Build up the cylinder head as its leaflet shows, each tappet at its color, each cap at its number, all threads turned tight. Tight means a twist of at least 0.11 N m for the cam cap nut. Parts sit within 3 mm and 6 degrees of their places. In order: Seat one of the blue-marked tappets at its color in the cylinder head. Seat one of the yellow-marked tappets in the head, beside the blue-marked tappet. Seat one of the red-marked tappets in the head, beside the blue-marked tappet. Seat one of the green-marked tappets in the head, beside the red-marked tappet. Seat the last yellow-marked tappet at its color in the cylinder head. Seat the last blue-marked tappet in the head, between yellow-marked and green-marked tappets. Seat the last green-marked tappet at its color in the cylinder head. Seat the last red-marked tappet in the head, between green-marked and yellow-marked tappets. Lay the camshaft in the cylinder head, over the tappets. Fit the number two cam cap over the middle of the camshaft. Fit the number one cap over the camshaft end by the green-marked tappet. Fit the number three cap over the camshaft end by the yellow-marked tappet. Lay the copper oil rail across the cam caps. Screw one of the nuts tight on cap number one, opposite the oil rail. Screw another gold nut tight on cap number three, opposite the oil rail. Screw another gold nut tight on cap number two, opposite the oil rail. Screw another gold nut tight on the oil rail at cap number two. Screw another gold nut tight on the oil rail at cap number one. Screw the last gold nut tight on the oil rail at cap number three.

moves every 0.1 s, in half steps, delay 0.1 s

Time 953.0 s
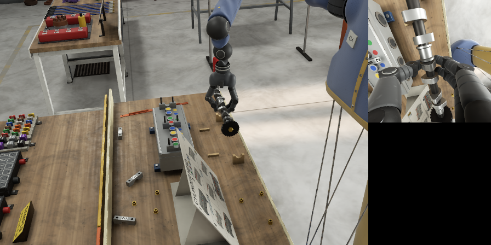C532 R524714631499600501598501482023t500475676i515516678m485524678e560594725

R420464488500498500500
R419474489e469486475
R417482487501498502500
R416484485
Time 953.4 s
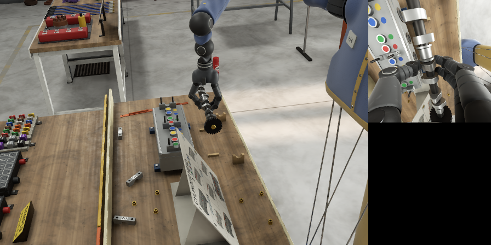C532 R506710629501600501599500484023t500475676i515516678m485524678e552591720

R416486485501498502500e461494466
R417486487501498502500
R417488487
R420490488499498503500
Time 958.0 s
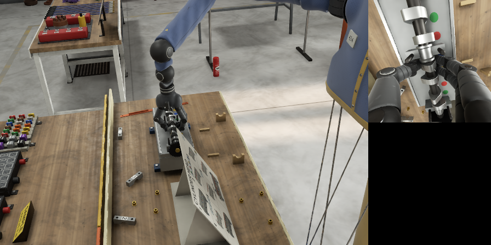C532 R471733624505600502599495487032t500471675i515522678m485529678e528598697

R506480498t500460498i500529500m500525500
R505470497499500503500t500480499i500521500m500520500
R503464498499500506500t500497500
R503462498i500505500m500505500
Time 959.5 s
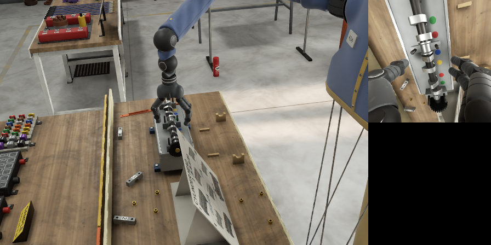C532 R472722623500600500599500487100t500438677i515560678m485560678e533594702

hold
Rt500498500i500502500m500502500
Rt500491502i500509501m500509501
Rt500481502i500514502m500518502
Rt500478501i500524500m500525500
Rt500483499i500516500m500516499
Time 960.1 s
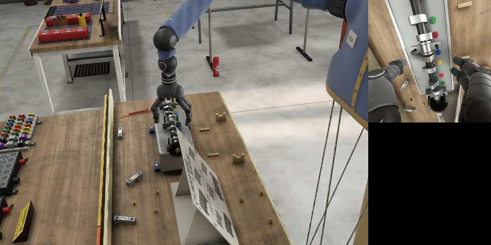C532 R472723623500600500599500487119t500428678i515569679m485570680e533594702

Rt500491499i500514498m500511498
Rt500492498
Rt500496499
hold
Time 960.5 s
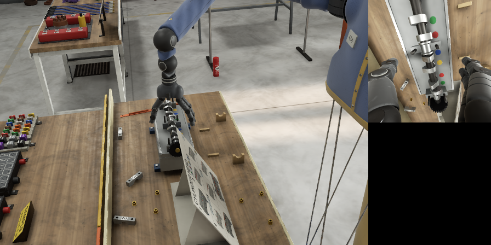C532 R472723623500600500599500487152t500410677i515589678m485589678e533594702

R503490498t500509500i500491500m500491500
R503476498t500512500i500488500m500488500
R501460494498500501500t500511500i500489500m500489500e504482502
R500448488t500509499i500489499m500489499
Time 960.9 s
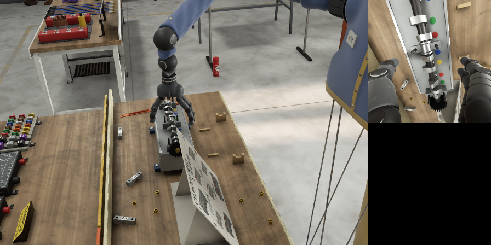C532 R472721623500600500599500487143t500416677i515582679m485582679e533593702

R492452469500494500500t500507500i500489500m500489500
R479468447502488499500t500506500i500489500m500489500
R472486428502484499500t500506500i500488500m500488500
R470492422500482500500t500507500i500488500m500488500
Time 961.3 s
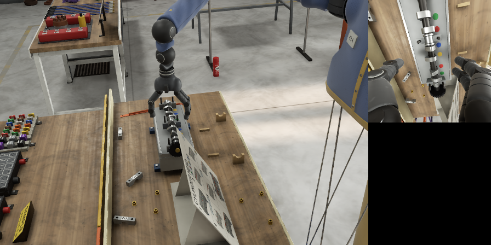C532 R469712617500600500600500491120t500426677i515568678m485568678e530589698

R472494425500480500500t500508500i500488500m500488500e456496440
R474494427501478502500t500508500i500488500m500488500e458494439
R474492427501476502500t500509500i500488498m500488498e460496438
R472494425500476500500t500509499i500488492m500488492e461496433
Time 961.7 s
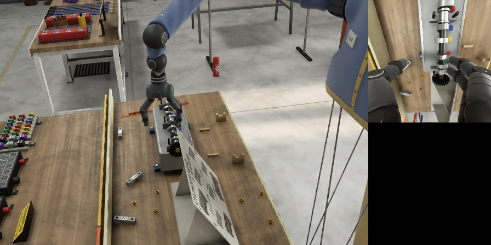C532 R462711601500600500600500506096t500435677i515553678m485553678e520587684

R471496423498474501500t500510500i500488487m500488487
R471496423498472501500t500510500i500488485m500488485
R471494426500472500500t500510497i500489490m500489490
R474496427501472502500t500512490i500490495m500490495
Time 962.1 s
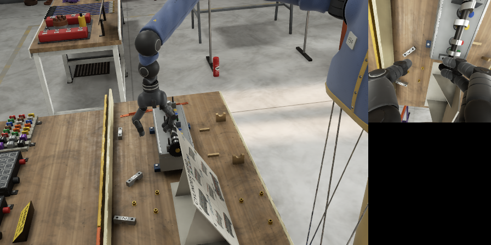C532 R456711585500600500597500526067t500447677i515536665m485536665e512586670

R474496424501470502500t500512485i500498498m500498498
R472496425498470501500t500512485i500496499m500497499
R472498425498470501500t500510491i500498500m500498500
R472498425501468502500t500508496e475496418
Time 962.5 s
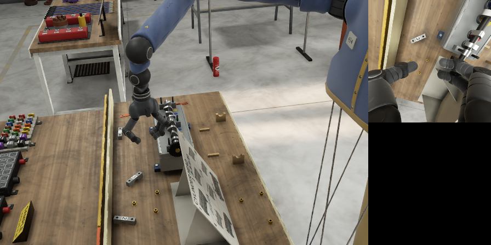C532 R449711569501600500588500547043t500463662i515529660m485529660e505586654

R472500425501468502500t500503501i500500501m500499500e476498413
R471502426499470503500t500498503i500496499m500496499e480502415
R474510427498470501500t500502500i500499500m500499500
R474510427498470501500
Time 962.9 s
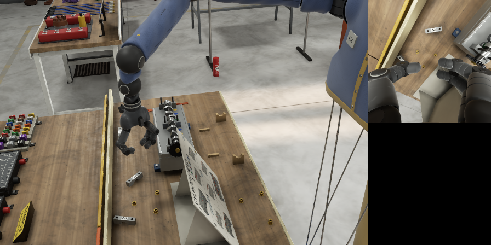C532 R442712553500600500575500566035t500469660i515527660m485526660e500585636

R475518428501470502500m500501500
R473522429501470502500i500501500m500501500
R474528431499472503500
R476536437499474503500
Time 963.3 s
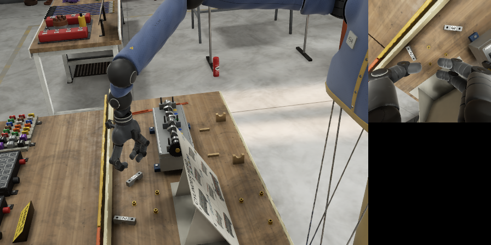C532 R436716537501600500558499582032t500472659i515526660m485526660e498587617

R480546444498474501500
R482554447498474501500
R484560458499476503500
R489566462499478503500
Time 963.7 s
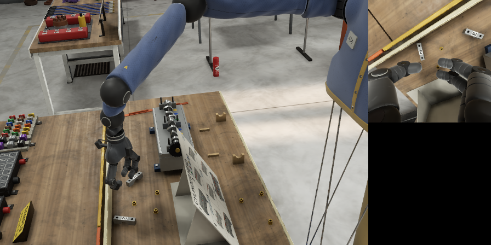C532 R430726525501600500540500591032t500472658i515526660m485526660e497595600

R491566472501480502500
R496566479501484502500
R500562488499486503500
R501552494499488503500
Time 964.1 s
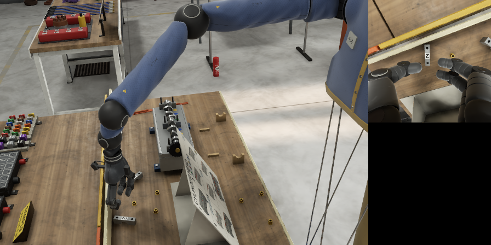C532 R428741518501600500526499597032t500472658i515526660m485526660e499605587

R502540499499492503500
R501528497499496503500
R502518499
R504508499500500500500
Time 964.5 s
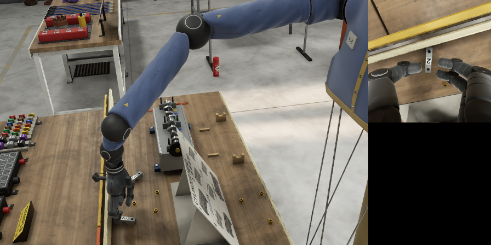C532 R427751518500600500520500598032t500472658i515526660m485526660e500612584

hold
hold
hold
hold
R503510498t500505500i500495500m500495500
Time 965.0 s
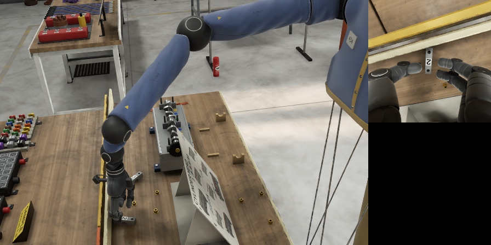C532 R428753518500600500520500598032t500472658i515526660m485526660e500613584

R501524497
R501530497i500495500m500495500
R503524498500498500500t500503500i500495500m500495500
R504518499i500495500m500495500e509536485
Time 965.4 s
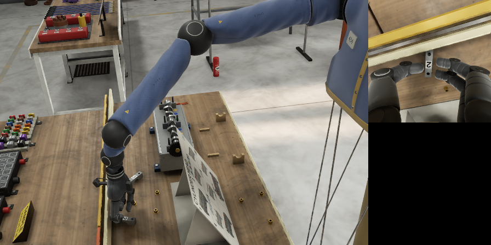C532 R427757518500600500520500598023t500476658i515522660m485522660e501617581

R504510499t500503500i500495500m500495500e508534487
R503506501t500504500i500495500m500495500e507526486
R504504499t500504500i500495500m500495500
Rt500504500i500495500m500495500
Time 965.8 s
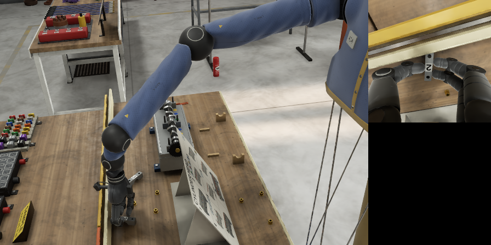C532 R427760518500600500519500598014t500480659i515516660m485516660e502621581

Rt500499500i500498500m500499500
Rt500503497i500497498m500497498
Rt500508495i500494496m500494496
Rt500511493i500492495m500492495
Rt500511494
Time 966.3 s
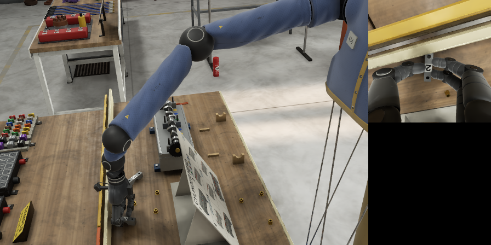C532 R427761518500600500519500598011t500480659i515513660m485514660e502621581

Rt500512494i500491496m500491496
hold
hold
hold
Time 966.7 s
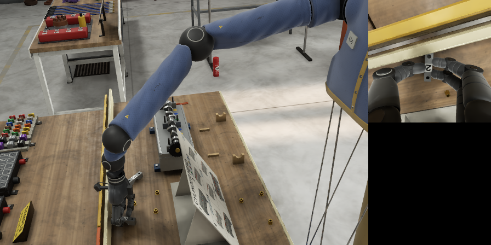C532 R427761518500600500519500598010t500481659i515514661m485514660e502621581

hold
R504500499
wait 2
R503478501
R503452501
R503420505
R509402511
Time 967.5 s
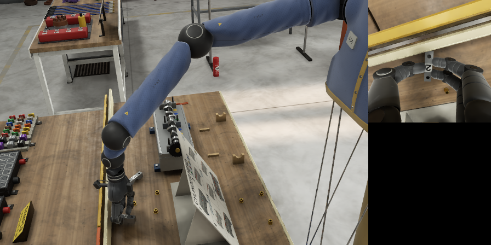C532 R427756518500600500519500598010t500481659i515514661m485514661e501617583

R513394523500502500500
R516398532500506500500
R519404547502526499500
R524414558501548497500
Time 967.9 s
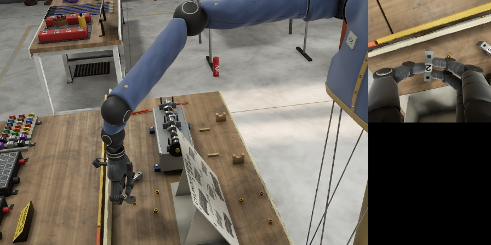C532 R429735522499600499521501598010t500481659i515514661m485514661e498601597

R528428565499562498500
R529440570499570498500
R529452570501572497500
R530464569501572497500e508496574
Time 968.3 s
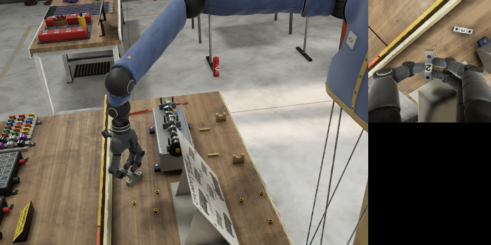C532 R434720536499600499559501581010t500481659i515514661m485514661e497593618

R529474567499572498500e510482570
R527480566499572498500e512484566
R528486565501570497500e513498563
R527488563502570499500e513494556
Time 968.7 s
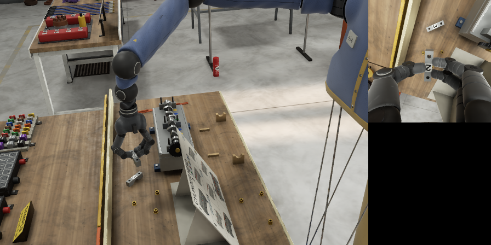C532 R440714551499600499592501538010t500481659i515514661m485514661e500590635

R527488563500570500500e514490555
R529494562499570498500e518504565
R528494565499570498500e520500563
R527494566502570499500e519492555
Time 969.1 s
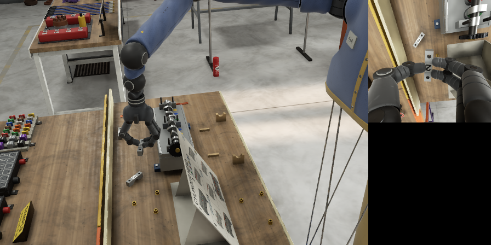C532 R446713566499600499599500487010t500481659i515514661m485514661e504588650

R527496566502572499500e521500558
R528498565500570500500e524514563
R532498570500570500500e530520571
R532498575500570500500e533514572
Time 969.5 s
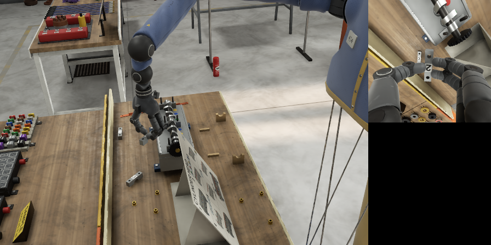C532 R451712580499600500578500438010t500481659i515514661m485514661e509588664

R534498581499570498500e534490564
R535498587499568498500e540488569
R539498592500560500500e546506575
R539496596500550500500e552510580
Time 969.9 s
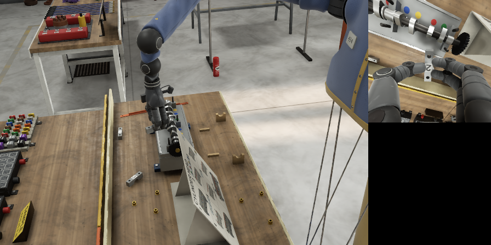C532 R458713598500600499537500407010t500481659i515514661m485514661e518587681

R542500597502530499500
R541500595
R537504586
R529506574
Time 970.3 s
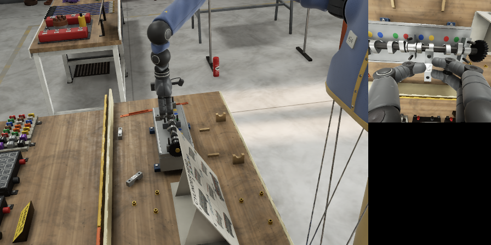C532 R466713620500600500513500401010t500481659i515514661m485514661e530588698

R521510551
R514512529
R508508512e507502507
Re501500502
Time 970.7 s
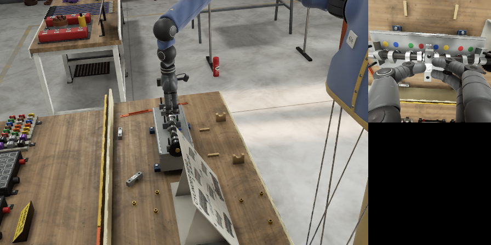C532 R471716632500600500513500401010t500481659i515514661m485514661e538591707

hold
hold
hold
hold
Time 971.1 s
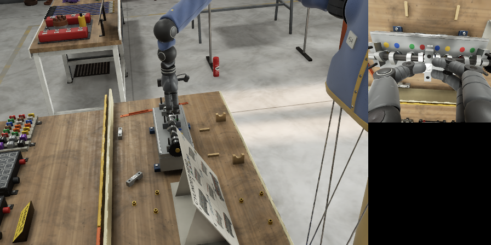C532 R471716633500600500513500401010t500481659i515514661m485514661e538590707

hold
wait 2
R502496496
hold
R501496497
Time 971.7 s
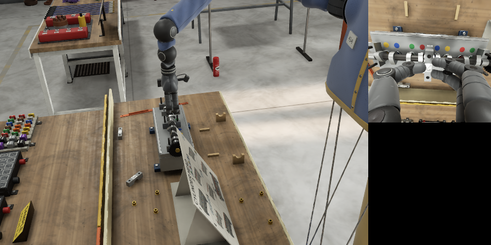C532 R471716632500600500513500401010t500481659i515514661m485514661e538590707

hold
hold
hold
R505500497
R504502495
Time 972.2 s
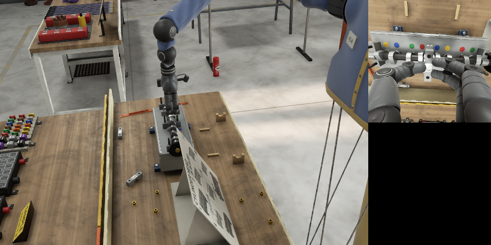C532 R471716632500600500513500401010t500481659i515514661m485514661e538590707

R502504496
R502506499
R502508499
R503508498
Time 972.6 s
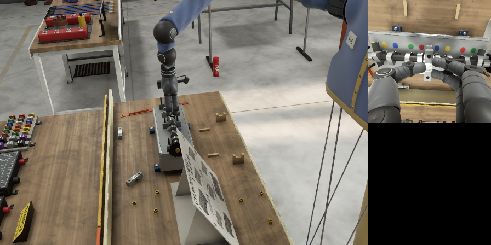C532 R471718632500600500513500401010t500481659i515514661m485514661e537591707

R503508498
R503508498
R503508498
R503506498
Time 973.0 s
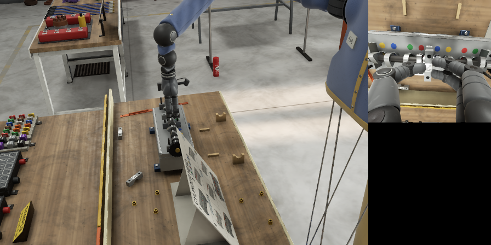C532 R471721632500600500513500401010t500481659i515514661m485514661e537592706

R503506498
R502508499
R502508499
R503508498
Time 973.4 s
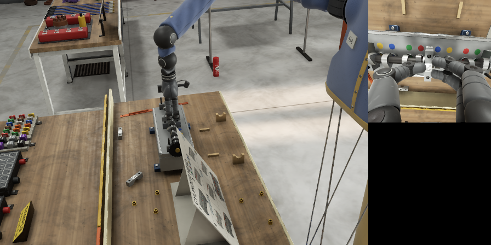C532 R471723632500600500513500401010t500481659i515514661m485514661e537593706

R503508498
R503508498
R502508499e497502499
R502504499
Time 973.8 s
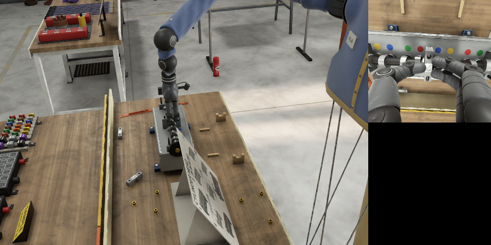C532 R471726632500600500513500401010t500481659i515514661m485514661e536595706

R503496498
hold
hold
hold
